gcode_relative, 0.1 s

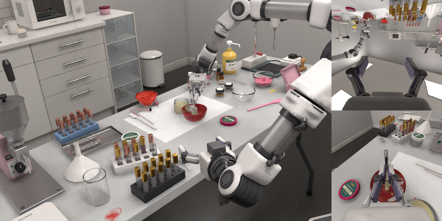R 547 -500 108, 45 79 -41, 87 -50 0, 6. L 686 52 239, 8 -99 -14, 100 8 1, 91. Camera 894 770 717, -16 -88 -45, -97 21 -8

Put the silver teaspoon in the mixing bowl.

T1 G91 G1 X0.2 Y0.0 Z-0.6 A0.0 B0.0 C0.0 S0.0
